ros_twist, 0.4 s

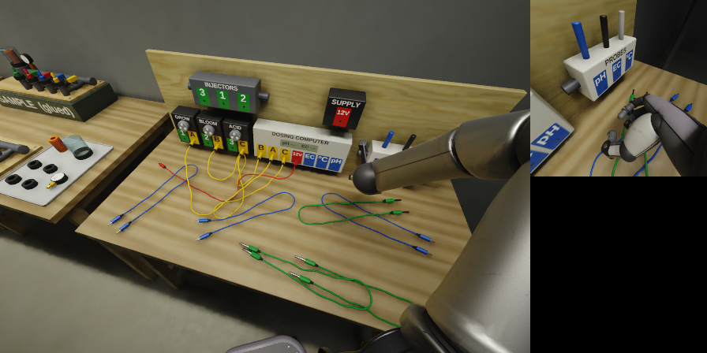R 489 -391 107, 70 5 -72, -24 -92 -30, 14, tips 14 21 90, 14 58 92, 5 36 62, -8 34 56. Base. Head -12 48. Camera 127 -19 602, 66 -14 -74, -21 -98 0

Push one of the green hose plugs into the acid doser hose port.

twist: {linear: {x: -0.058, y: -0.048, z: -0.020}, angular: {x: -0.26, y: 0.01, z: -1.08}}
gripper: {position: 0.014}
thumb: {thumb_x: 0.000, thumb_y: 0.000, thumb_z: 0.000}
index: {index_x: 0.000, index_y: 0.000, index_z: 0.000}
middle: {middle_x: 0.000, middle_y: 0.000, middle_z: 0.000}
ring: {ring_x: 0.000, ring_y: 0.000, ring_z: 0.000}
cmd_vel: {linear: {x: 0.000, y: 0.000}, angular: {z: 0.000}}
head: {pan: 0.00, tilt: 0.00}
